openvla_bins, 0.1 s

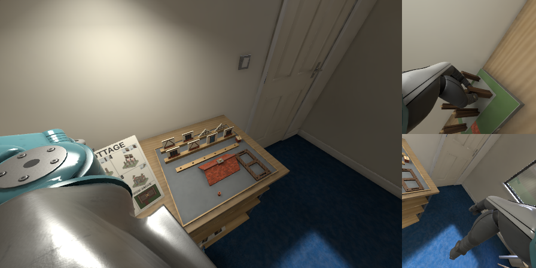R 407 194 249, 0 75 66, 68 -48 55, 96, tips 15 -12 123, 21 106 124, 4 106 125. L -546 113 636, -25 78 57, 38 62 -68, 3, tips 16 -33 124, 16 -58 125, 7 -45 63. Base. Head 43 41. Camera 618, 0 -75 -66

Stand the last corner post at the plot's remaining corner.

128 128 128 128 128 128 255 128 128 128 128 128 128 128 128 128 128 130 130 128 128 128 0 128 128 128 128 128 128 128 128 128 128 128 128 128 128
